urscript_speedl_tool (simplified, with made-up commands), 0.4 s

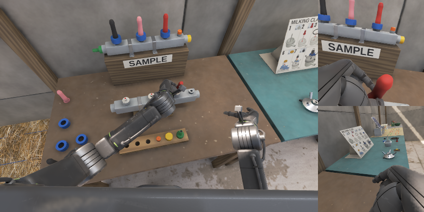R 316 525 306, -15 67 73, 98 0 19, 60, tips 13 -11 103, 13 88 104, 5 37 62, -9 33 55, -18 32 51. L 79 532 433, 64 65 41, 53 2 -85, 10, tips 15 -21 105, 15 -48 104, 5 -38 52, -9 -36 47, -18 -35 43. Base. Head 1 58. Camera 711, 0 85 53, 100 0 0

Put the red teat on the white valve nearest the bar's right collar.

right: speedl(in_tool([0.001, 0.001, 0.003, 0.00, 0.00, 0.00]), a=5)
right: rq_move(66)
right: set_thumb([0.000, 0.000, 0.000])
right: set_index([0.000, 0.000, 0.000])
right: set_middle([0.000, 0.000, 0.000])
right: set_ring([0.000, 0.000, 0.000])
right: set_little([0.000, 0.000, 0.000])
left: speedl(in_tool([0.031, 0.003, -0.027, 0.00, 0.01, 0.01]), a=5)
left: rq_move(255)
left: set_thumb([0.000, -0.004, -0.002])
left: set_index([0.000, 0.000, 0.000])
left: set_middle([0.000, 0.000, 0.000])
left: set_ring([0.000, 0.000, 0.000])
left: set_little([0.000, 0.000, 0.000])
set_base([0.000, 0.000, 0.000])
set_head([0.00, 0.00])
